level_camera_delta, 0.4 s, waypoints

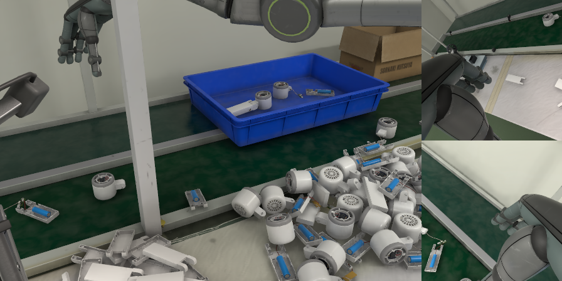R -290 273 841, -18 97 -19, -72 0 69, 114, tips 18 -12 147, 25 123 149, 4 124 149, -15 121 146, -34 119 124. L -248 278 212, 0 100 0, 94 0 -33, 114, tips 18 13 147, 25 -124 148, 5 -125 149, -15 -125 145, -33 -123 122. Camera 630, -1 49 87, 100 2 0

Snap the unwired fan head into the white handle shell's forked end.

R500510500t500499501i500501500m500501499r500504499l500504497 L500509500500500500500
